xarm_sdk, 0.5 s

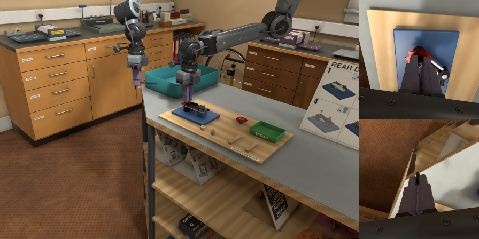R 490 -225 992, 0 0 -100, -85 -52 0, 4. L 380 -39 942, 0 0 -100, -99 16 0, 9. Base. Camera 1254 641 1409, -69 -56 -46, -65 76 4
right.set_servo_cartesian([490.3, -225.4, 991.9, -179.8, 0.2, -58.5])
right.set_gripper_position(39)
left.set_servo_cartesian([379.8, -38.9, 942.0, 180.0, -0.2, -98.9])
left.set_gripper_position(77)
base.move(0.0, 0.0, 0.0)

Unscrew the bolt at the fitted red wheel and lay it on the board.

right.set_servo_cartesian([490.3, -224.8, 991.9, -179.8, 0.2, -58.5])
right.set_gripper_position(0)
left.set_servo_cartesian([379.8, -39.0, 942.0, 180.0, -0.2, -98.6])
left.set_gripper_position(213)
